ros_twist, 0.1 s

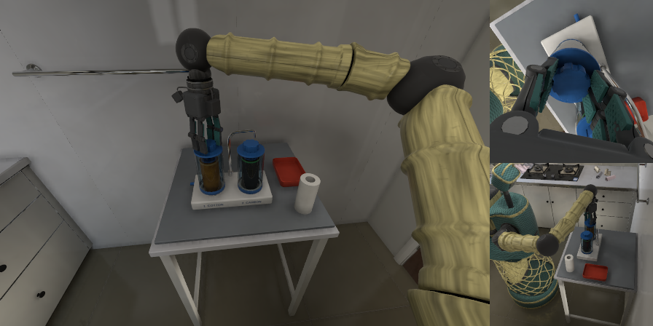R 636 60 233, -1 1 -100, 76 -65 -1, 48. Camera 138 -8 508, 81 -7 -58, -9 -100 0

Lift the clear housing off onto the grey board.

twist: {linear: {x: -0.002, y: 0.004, z: 0.017}, angular: {x: 0.01, y: -0.03, z: 0.09}}
gripper: {position: 0.040}
